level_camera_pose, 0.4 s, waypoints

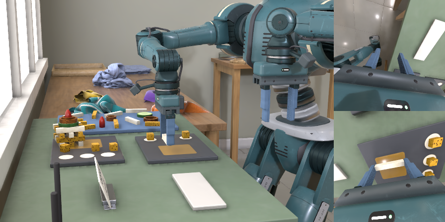R 1 330 1246, 1 100 -1, -20 1 98, 77. L 252 224 1034, 0 100 0, -98 0 -21, 50. Base. Camera 382, 0 20 98, 100 0 0
R500582561501600499480501598077 L563556508500600500402500479050 B500500500

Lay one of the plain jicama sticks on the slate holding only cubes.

R501587562501600499480501598075
